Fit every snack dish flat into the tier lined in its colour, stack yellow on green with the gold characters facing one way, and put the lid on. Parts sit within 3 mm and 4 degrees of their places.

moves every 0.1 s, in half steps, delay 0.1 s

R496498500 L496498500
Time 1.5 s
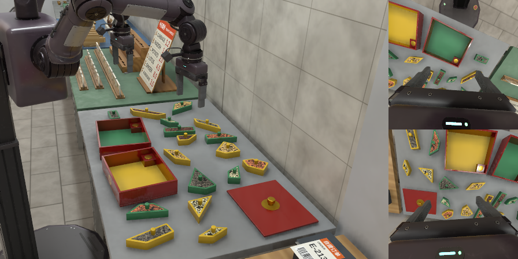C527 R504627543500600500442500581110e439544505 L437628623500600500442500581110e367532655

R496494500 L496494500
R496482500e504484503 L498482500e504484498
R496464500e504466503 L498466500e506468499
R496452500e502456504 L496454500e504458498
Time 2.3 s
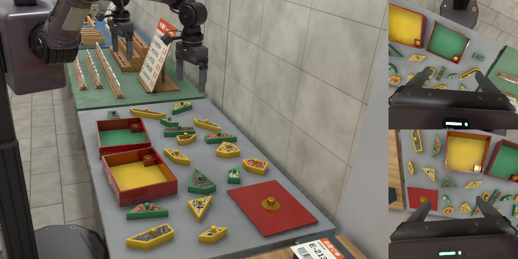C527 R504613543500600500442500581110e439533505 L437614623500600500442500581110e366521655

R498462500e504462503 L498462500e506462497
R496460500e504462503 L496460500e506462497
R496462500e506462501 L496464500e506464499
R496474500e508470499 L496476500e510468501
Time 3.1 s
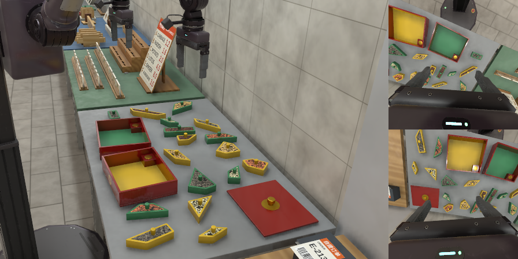C527 R505603543500600500442500581110e439520504 L437604623500600500442500581110e368508655

hold
L499508506500494500460
L506522513500486500460
L517548524500472500460
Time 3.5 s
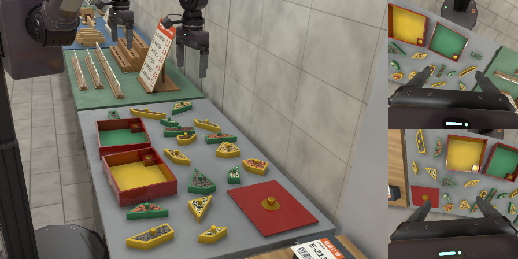C527 R504603543500600500442500581110e439520504 L438605624500600500439500579110e368508655

L526574535500458498500
L531592543500450498460
L532598547500448498460
L532600547500448500466
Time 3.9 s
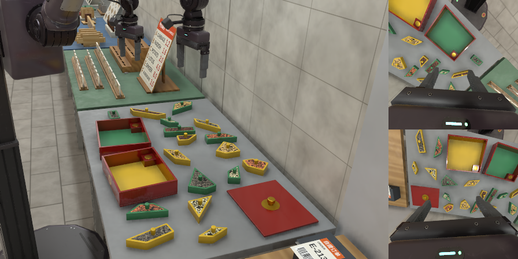C527 R505603543500600500442500581110e439520505 L445622632500600500417500556065e378516660

L532602547500448498500
L532602545500448498500
L534602544500446498500e551590526
L536604546500446498500e546606533
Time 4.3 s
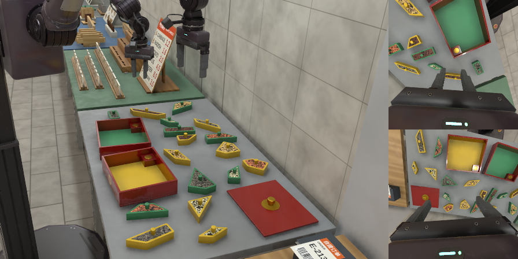C527 R505603543500600500442500581110e439520504 L453646642499600499402500518036e390531666

L534606546502446498500e538618534
L532606547502446498500e531626526
L532604545500448498500e525616509
L527594541500454498500e519608494
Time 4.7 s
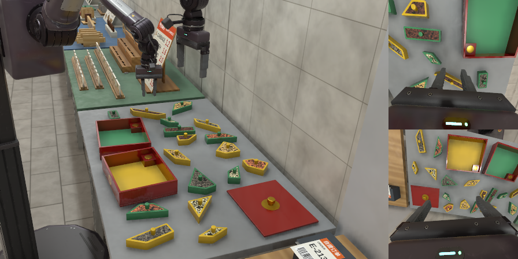C527 R505603543500600500442500581110e439520504 L461669652500600500403500477036e399556673

L524578533500462498500e517588488
L515552522500474498500e512558484
L507528511502486498500e510532485
L500512504e505520491
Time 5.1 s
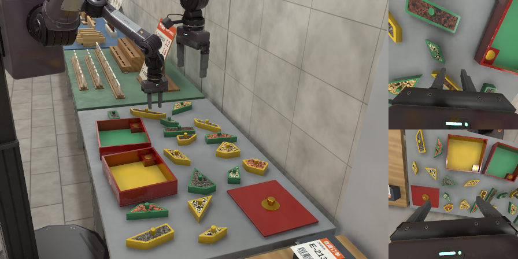C527 R505603543500600500442500581110e439520504 L465685658500600500412500453036e402574671

Le503510496
hold
hold
hold
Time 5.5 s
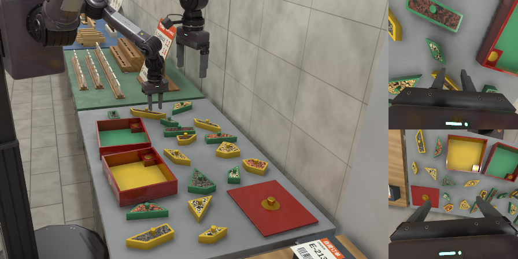C527 R504603543500600500442500581110e439520504 L466686659500600500412501452036e402576671

hold
L496496500
L494496501
hold
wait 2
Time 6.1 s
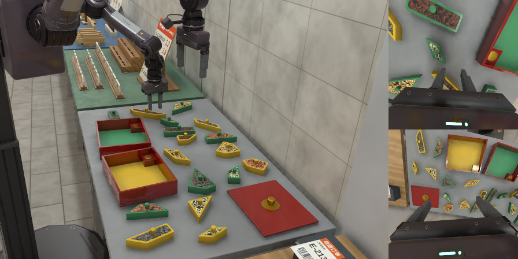C527 R505603543500600500442500581110e439520504 L465686659501600500412501453036e402576671

hold
R498500496502500500500
R501502488504502500500
R504506479506502499500
R507510473508502499500
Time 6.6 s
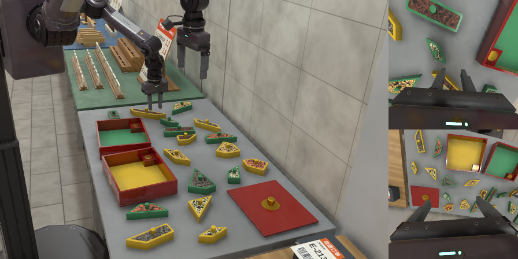C527 R505604541500600502443498582110e439521503 L465686659501600500412501453036e402576671

R508514467512504499500
R508522463514504498500
R507532461516502500500e505546459
R507542461518502502500e509556459
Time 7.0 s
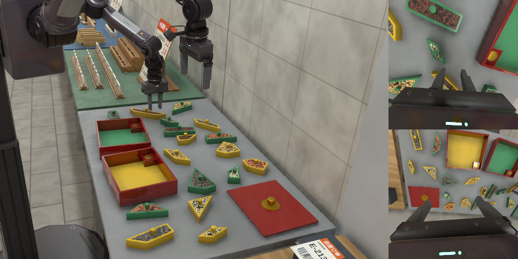C527 R508608534500599512444490583110e438527496 L465686659501600500412501453036e402576671

R506554463518502502500e509562459
R503566471518498502500e511570460
R498578482521494504500e516578466
R494588497521492504500e519584474
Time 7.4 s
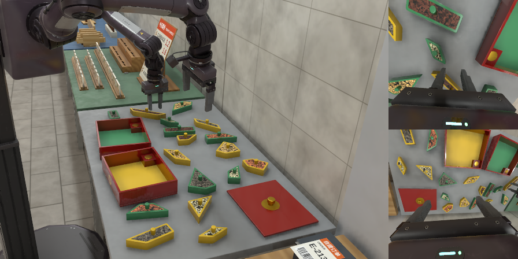C527 R510622526498596527444477580110e438540486 L465686659501600500412501453036e402576671

R491596513519490504500e524592481
R486602532519484504500e531596492
R482606552519478504500e536602502
R479606573519474504500e545600519
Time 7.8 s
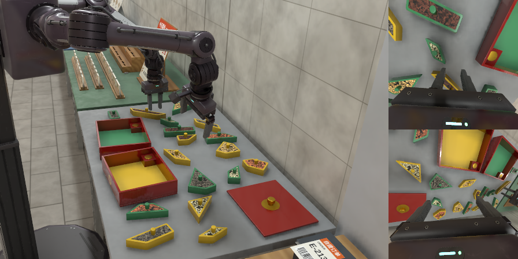C527 R508644531491591541438463569110e443559481 L465686659501600500412501453036e402576671

R475600592516468502500e546594533
R472592604514464498500e554586546
R472580616512460497500e556576562
R470568620509454493500e557566574
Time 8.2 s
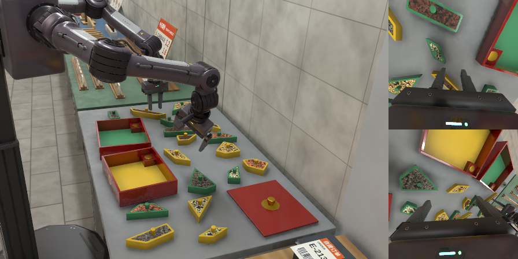C527 R503666552478585548423455545110e452579487 L466686659501600500412501453036e402576671

R470558620505450489500e559552586
R474546616503450488500e553536592
R479532609500450484500e552518597
R484522601498448480500e546504599
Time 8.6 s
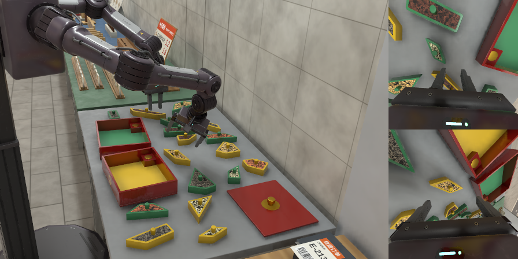C527 R498679578467585540409460511110e464590505 L466686659501600500412501453036e402576671

R493512590497448476500e540494598
R499502579495450476500e534488601
R506494568491452475500e528476599
R515488559491454473500e521470592
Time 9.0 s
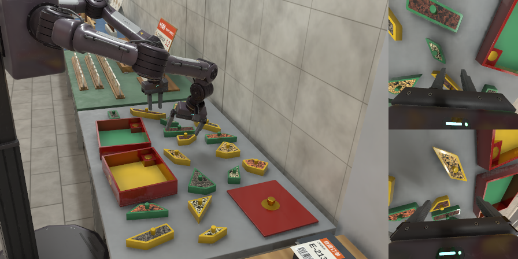C527 R497682597469592524407475474110e473589525 L465686659501600500412501453036e402576671

R522482552491460473500e514468585
R525478543491464473500e509464577
R528474535491466475500e504464570
R530472529489470477500e498470565
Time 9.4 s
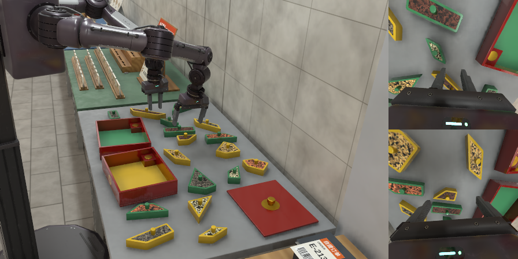C527 R503678608483598510415491447110e476582542 L466686659501600500412501453036e402576671

R527472525491476479500e498474555
R522474519492482483500
R516480512494486487500
R511484509497490490500
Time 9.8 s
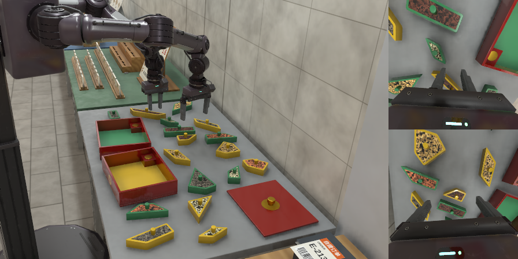C527 R510672613496600502425498434110e476575552 L466686659501600500412501453036e402576671

R504490503497494494500
hold
R496498500
hold
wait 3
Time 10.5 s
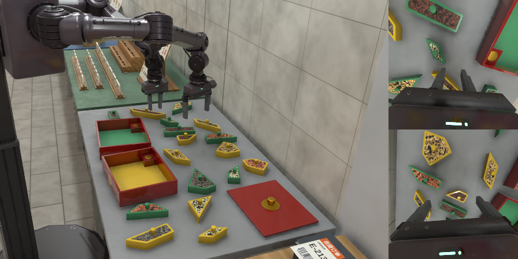C527 R511671614500600500428500431110e476574554 L466686659501600500412501453036e402576671

R494496499
R492496499
hold
hold
hold
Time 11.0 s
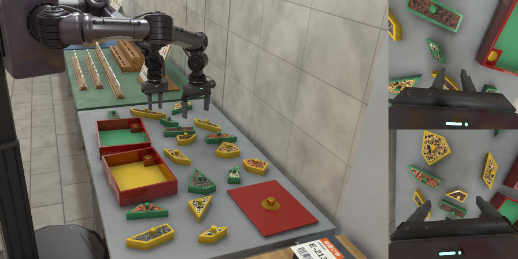C527 R511671614500600500428500431110e476573554 L465686659501600500412501453036e402576671

R496506500500500500460
R496518500500500498460
R498534500500500498460
R498548498
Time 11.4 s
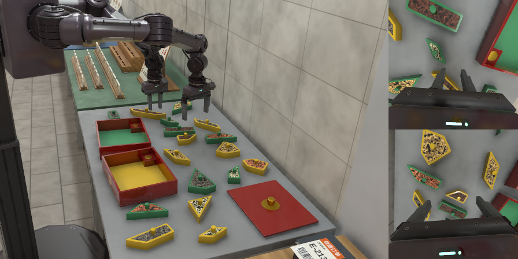C527 R511674614500600500428500431110e476574554 L465686659501600500412501453036e402576671

R498552498
R498546498500500500460
R496530500500500500460
R496516500500500498461
